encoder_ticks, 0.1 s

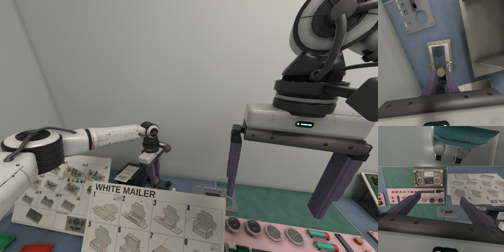R joints 129 24 -94 98 -53 97 -104, 365 -64 1180, 0 0 -100, 0 100 0, 128. L joints 95 41 -106 67 -81 80 -66, 572 326 917, 1 0 -100, -100 1 -1, 25. Torso joints 383. Base. Camera 156 26 1390, 88 28 -38, 30 -95 0
3516,2316,982,3164,1446,3147,861,128,3131,2515,838,2809,1122,2954,1299,25,383,0,0,2048

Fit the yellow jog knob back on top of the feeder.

3513,2311,980,3152,1445,3150,855,128,3108,2508,834,2793,1121,2935,1288,0,381,0,0,2048
